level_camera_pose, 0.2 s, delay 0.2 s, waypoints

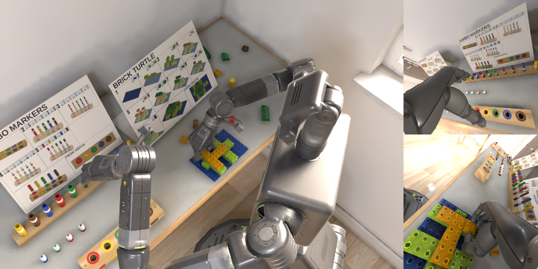R 60 1429 813, 5 100 -2, -69 2 -72, 16, tips 17 25 107, 18 66 108, 7 45 63, -10 43 56, -22 42 51. L -212 1120 556, 0 100 0, 95 0 -32, 96, tips 15 12 123, 21 -106 124, 4 -106 125, -13 -107 122, -28 -104 102. Base. Camera 1455, 3 85 53, 100 -4 0
R515857453505600498431502428016t500500500i500500500m500500500r500500500l500500500 L447780389500600500595500468096t500500500i500500500m500500500r500500500l500500500 B500500500

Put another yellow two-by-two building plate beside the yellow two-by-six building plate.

R516858454505600498431502428001t501510495i502487494m500499501r500499500
